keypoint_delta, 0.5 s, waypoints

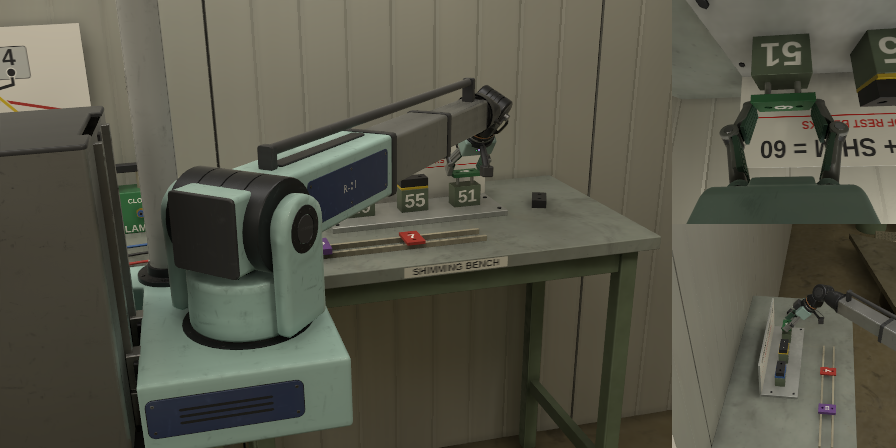R 288 475 1717, -12 76 64, -98 0 -19, 65. Base. Camera 578, -1 33 94, 100 4 0

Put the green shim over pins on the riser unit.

R500522500491500499510500502
